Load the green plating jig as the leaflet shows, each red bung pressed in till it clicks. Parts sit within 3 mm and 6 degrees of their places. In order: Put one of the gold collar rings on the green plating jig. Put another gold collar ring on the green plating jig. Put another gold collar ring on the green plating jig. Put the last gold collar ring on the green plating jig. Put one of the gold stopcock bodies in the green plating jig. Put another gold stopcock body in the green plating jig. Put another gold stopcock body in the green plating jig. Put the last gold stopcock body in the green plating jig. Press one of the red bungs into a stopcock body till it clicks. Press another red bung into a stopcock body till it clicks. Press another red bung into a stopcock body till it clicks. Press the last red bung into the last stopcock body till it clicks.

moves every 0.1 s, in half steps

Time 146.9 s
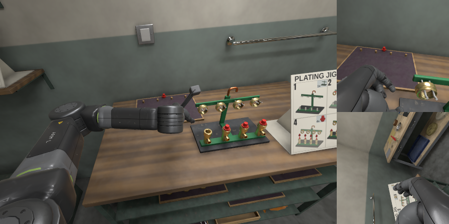C538 R602495270514490599590543491096t515488623i521606624m504606625r487607622l472604602e585500151 L511596364556575535551501414019t515477624i516430625m506456574r490460566l478461559e420567330 E533532

L452514601500490500500
L454512603500492498500
L456514602500492498500
L454514603502490498500
L456514604502490500500e500498500
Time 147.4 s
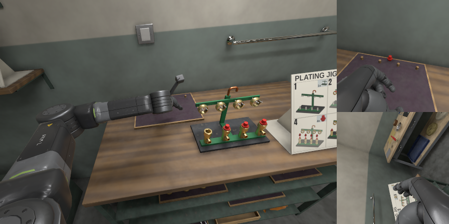C538 R602494270514490598590543491096t515488623i521606624m504606625r487607622l472604602e585500151 L501599390554574539558500418019t515477624i516430625m506456574r490460566l478461559e414567327 E533532

L456514604500492500500e508496504
L456512604500492500500e515498509
L456516604500490500500e521504511
L458514602502490498500
L458512604502490498500
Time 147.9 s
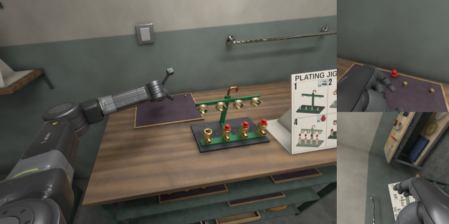C538 R602495270514490599590543491096t515488623i521606624m504606625r487607622l472604602e585500151 L490603416551574543564500423019t515477624i516430625m506456574r490460566l478461559e418567329 E533532

L458512602502490498500
L460512598500492500500
L467514582500492500500
L476516559
L488516531502496500500
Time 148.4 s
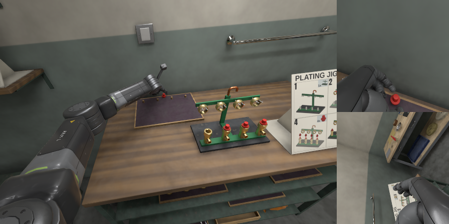C538 R602495270514490599590543491096t515488623i521606624m504606625r487607622l472604602e585500150 L482606437549574546568499427019t515477624i516430625m506456574r490460566l478461559e430569333 E533532

L497508512
hold
hold
hold
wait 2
L502498498
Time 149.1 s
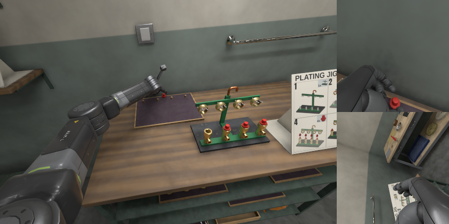C538 R602495270514490599590543491096t515488623i521606624m504606625r487607622l472604602e585500151 L481608440549574547569500428019t515477624i516430625m506456574r490460566l478461559e432570333 E533532

L504498496
hold
hold
hold
L498506508
L495514516
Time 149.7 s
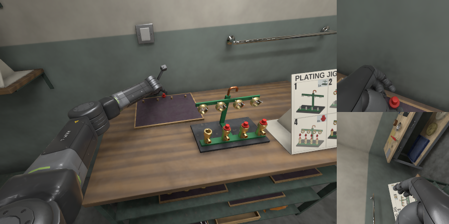C538 R602495270514490599590543491096t515488623i521606624m504606625r487607622l472604602e585500151 L482608440549574547569500428019t515477624i516430625m506456574r490460566l478461559e432570333 E533532

L495520514
L498520506t499498500e510502503
L500520502t499496500i499503500
L500516500t500496500
Lt500497500
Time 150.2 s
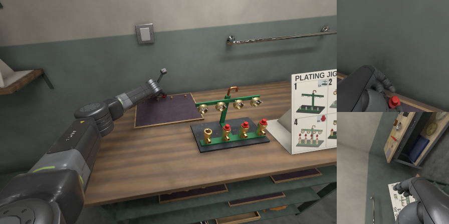C538 R602495270514490599590543491096t515488623i521606624m504606625r487607622l472604602e585500151 L481614442549574547569500428015t515474624i515431625m506456574r490460566l478461559e435571334 E533532

L500502498t500497500i500503500
Lt500497500i500503500
Lt500497500i500503500
Lt500497500i500504500
Lt500497500
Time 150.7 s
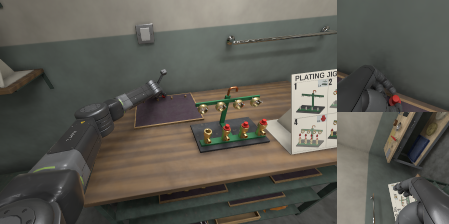C538 R602495270514490599590543491096t515488623i521606624m504606625r487607622l472604602e585500151 L481615442549574547569500428009t515470624i515435625m506456574r490460566l478461559e435572334 E533532

Lt500497500i500504500
Lt500497500i500504500
Lt500497500
Lt500499500
Lt500497499i500504499m500500499r500500499
L500484498t501492497i502509497m500500497r500500497l501499498
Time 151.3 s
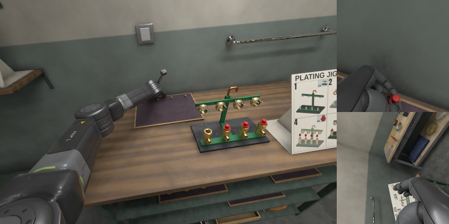C538 R602495270514490599590543491096t515488623i521606624m504606625r487607622l472604602e585500151 L481615442549574547569500428004t515466624i515439625m506456574r490460566l478461559e435572334 E533532

L500460496t501488496i502512496
L509444477500504500500m500500497r500500497l501500497
L523448447500508502500m500500497r500500497l500500498
L539460418498514504500m500500497l500500498
L546470401498516506500m500500497r500500497l500500498e441484480
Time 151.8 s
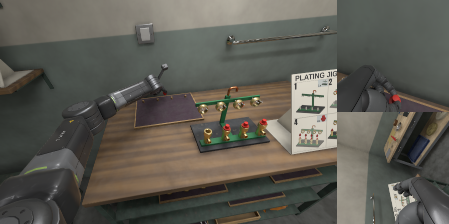C538 R602495270514490599590543491096t515488623i521606624m504606625r487607622l472604602e585500151 L484606436550574545567501425002t515465624i516441625m506456570r490460562l479460556e427568332 E533532

L550476395498518506500m500500497l501499498e449484481
L550480395498518506500m500500497r500499497l501499498e457486481
L552482393498518506500
L553482391498518506500m500500497r500499498l500500498
L552480393496518506500
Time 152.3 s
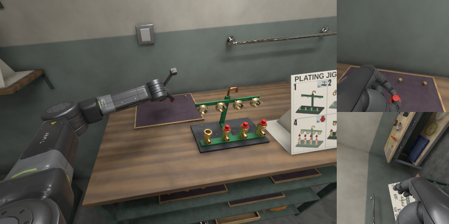C538 R602495270514490599590543491096t515488623i521606624m504606625r487607622l472604602e585500151 L496600407552577536554503416002t515465624i516441625m506456565r490459558l479459553e417566329 E533532

L550482395496518506500
L550482393496518506500m500499498r500499499l500499499e492490498
L552482395498518506500e500488502
L552480395498518506500
L552480395498518506500r499499499
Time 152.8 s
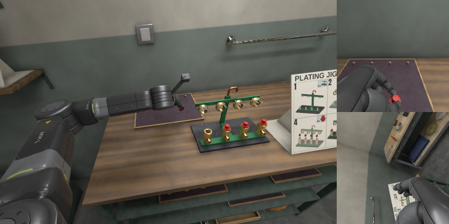C538 R602495270514490598590543491096t515488623i521606624m504606625r487607622l472604602e585500151 L507596380552581527541504409003t515465624i516441625m506455562r490458557l478458551e415564328 E533532

L555480391496518506500
L554480393496518506500
L552480395498518506500e539490518
L552482397498518506500e549488521
L551492419498514506500e551494523
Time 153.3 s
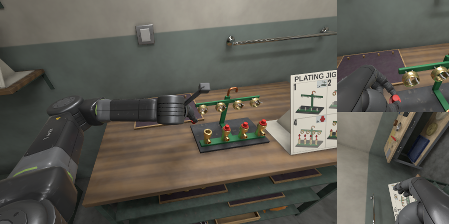C538 R602495270514490598590543491096t515488623i521606624m504606625r487607622l472604602e585500151 L517592356552583519529504404003t515465624i516441625m506455562r490457556l478458551e423563332 E533532

L549508453498510504500e553506519
L535516484e533508512
L518512497498502500500
L504504500
hold
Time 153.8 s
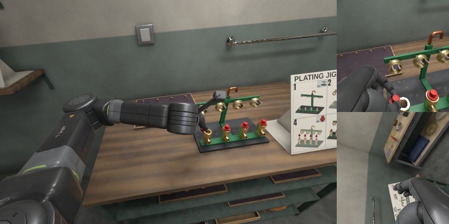C538 R602495270514490598590543491096t515488623i521606624m504606625r487607622l472604602e585500151 L525594347551585515523504403003t515465624i516441625m506455562r490457556l478458551e431564334 E533532

hold
hold
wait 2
L498500502
hold
hold
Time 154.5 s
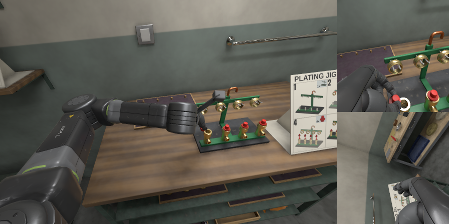C538 R602495270514490598590543491096t515488623i521606624m504606625r487607622l472604602e585500151 L525594347551585515523503403003t515465624i516441625m506455562r490457556l478458551e431564334 E533532

hold
L512502503
L526508506
L530512506
L522514505
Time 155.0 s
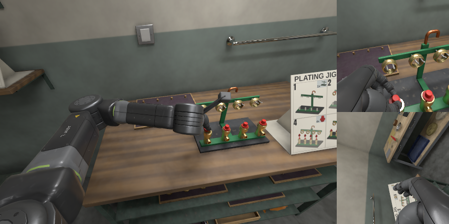C538 R602495270514490598590543491096t515488623i521606624m504606625r487607622l472604602e585500151 L529595348551585515523503403003t515465624i516441625m506455562r490457556l478458551e434565335 E533532

L514512503502500498500
L508510502502500496500
L500508500503500490500
L494508498503500482500
L490508497503500476500
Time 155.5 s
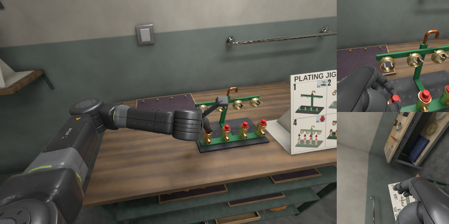C538 R602495270514490598590543491096t515488623i521606624m504606625r487607622l472604602e585500151 L530598348558580517523503403003t515465624i516441625m506455562r490457556l478458551e433567335 E533532

L488510497503500476500
L492504500503500484500
hold
L500498500500500498500t502489497
hold
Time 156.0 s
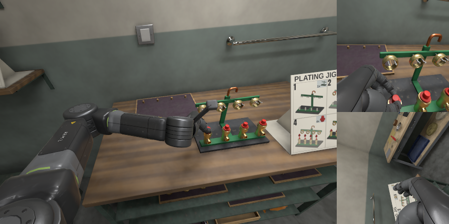C538 R602495270514490598590543491096t515488623i521606624m504606625r487607622l472604602e585500151 L529599348565574517524502403003t515465624i516441625m506455562r490457556l478458551e428570333 E533532

hold
L500506500
L500514500
L500520500
L498526500
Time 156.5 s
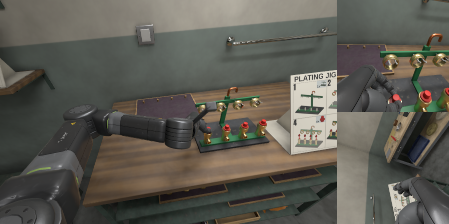C538 R602495270514490598590543491096t515488623i521606624m504606625r487607622l472604602e585500151 L530599348566573518524503403002t517465624i516441625m506455562r490457556l478458551e428571333 E533532

L500532500
L500536500e500508500
L500536500
hold
hold
L502524500t498491498i500508498
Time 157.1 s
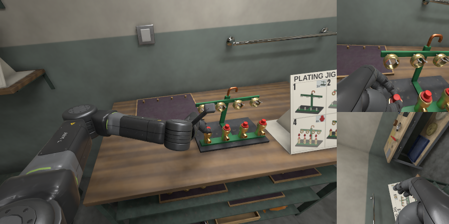C538 R602495270514490598590543491096t515488623i521606624m504606625r487607622l472604602e585500152 L529600349567572520524504403002t518466624i517442624m506455562r490457556l478458551e427571333 E533532

L502514500t499497499i500503499
L502504500t500501500i500499500
L500498500
L500494498t501501500i500497500
L500488500t500499500i500501500
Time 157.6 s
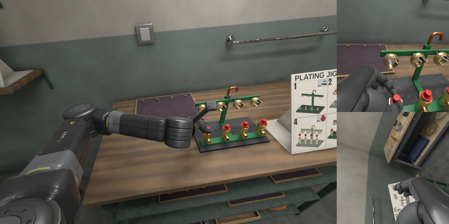C538 R602495270514490598590543491096t515488623i521606624m504606625r487607622l472604602e585500151 L529599348565574517524502403006t518468624i517440625m506455562r490457556l478458551e427570332 E533532

L500474500t500503500i500497500
L496458498m500501502r500501501l500501501
L481442489t498509500i499490501m500501505r500502504l500500503e486466499
L463434482t498513500i499486501m500502507l500501504
L451432475t498517500i499482500m500501507r500501507l501503504
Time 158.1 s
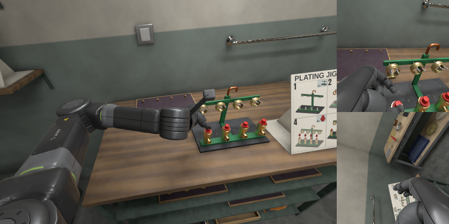C538 R602495270514490598590543491096t515488623i521606624m504606625r487607622l472604602e585500151 L527590347565574518524502403015t517474625i516432625m506456566r490459559l478459553e425565332 E533532

L450436473t498516500i499485500m500500506l501502503
L459452478m500500504r500500504l501501504
L471466486r500500502
L484482493i500498500m500500501
Li500499500m500500501r500500501
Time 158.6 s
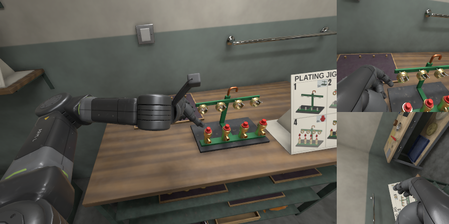C538 R602495270514490598590543491096t515488623i521606624m504606625r487607622l472604602e585500151 L517578342565574518524502403042t515492625i515415626m506457573r490460565l479461559e417560330 E533532

hold
hold
hold
hold
hold
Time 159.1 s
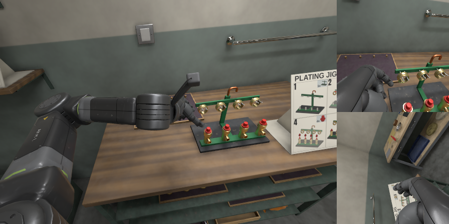C538 R602495270514490598590543491096t515488623i521606624m504606625r487607622l472604602e585500151 L516578342565574517524502403042t515493625i515414626m506457574r490460566l479461559e417560330 E533532

hold
hold
hold
hold
hold
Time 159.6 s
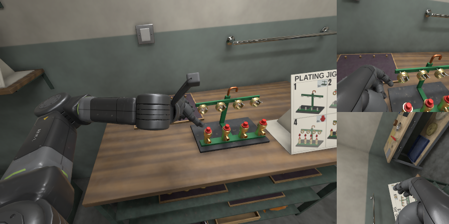C538 R602495270514490598590543491096t515488623i521606624m504606625r487607622l472604602e585500151 L516578342565574517524502403042t515493625i515414626m506457574r490460566l479461559e417560330 E533532

done
